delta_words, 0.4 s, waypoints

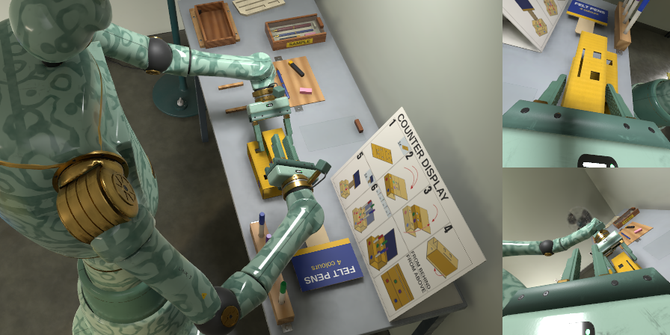R 72 1022 780, -22 0 98, 85 48 19, 22. L 68 1194 902, 21 59 -78, -96 -1 -27, 72. Base. Camera 1268, 0 82 57, 100 0 0

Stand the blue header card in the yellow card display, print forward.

R right 44 down 53 near 65 tipnear 14 ccw 5 tipright 17 L left 8 up 91 away 18 tipaway 4 B500500500
